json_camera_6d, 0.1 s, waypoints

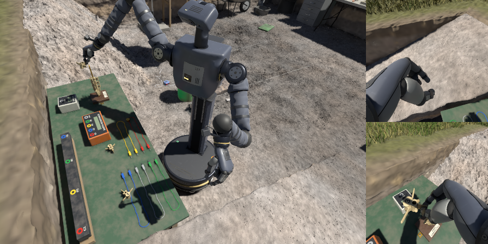R -652 -406 1345, -33 87 37, -81 -46 37, 0, tips 15 39 124, 16 54 125, 7 45 63, -10 43 56, -22 41 51. L 104 221 767, -47 77 43, -55 -64 54, 8, tips 15 -30 124, 16 -63 125, 6 -44 74, -10 -40 66, -21 -39 60. Base. Camera 1831, 4 -69 -72
{"right": {"position": [-0.652, -0.406, 1.345], "rotation": [-0.488, 0.175, -0.855, -0.808, -0.462, 0.366], "gripper": 0.000, "thumb": [0.015, 0.039, 0.124], "index": [0.016, 0.054, 0.125], "middle": [0.007, 0.045, 0.063], "ring": [-0.010, 0.043, 0.056], "little": [-0.022, 0.041, 0.051]}, "left": {"position": [0.104, 0.221, 0.767], "rotation": [-0.692, -0.019, -0.721, -0.547, -0.638, 0.542], "gripper": 0.008, "thumb": [0.015, -0.030, 0.124], "index": [0.016, -0.063, 0.125], "middle": [0.006, -0.044, 0.074], "ring": [-0.010, -0.040, 0.066], "little": [-0.021, -0.039, 0.060]}, "base": [0.000, 0.000, 0.000]}

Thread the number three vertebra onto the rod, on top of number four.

{"right": {"position": [-0.658, -0.444, 1.385], "rotation": [-0.689, 0.022, -0.724, -0.571, -0.631, 0.525], "gripper": 0.000, "thumb": [0.016, 0.052, 0.119], "index": [0.018, 0.042, 0.120], "middle": [0.007, 0.045, 0.063], "ring": [-0.010, 0.044, 0.055], "little": [-0.021, 0.040, 0.052]}, "left": {"position": [0.104, 0.220, 0.766], "rotation": [-0.697, -0.016, -0.717, -0.547, -0.634, 0.546], "gripper": 0.008, "thumb": [0.015, -0.031, 0.124], "index": [0.015, -0.063, 0.125], "middle": [0.006, -0.043, 0.073], "ring": [-0.010, -0.041, 0.065], "little": [-0.021, -0.039, 0.059]}, "base": [0.000, 0.000, 0.000]}
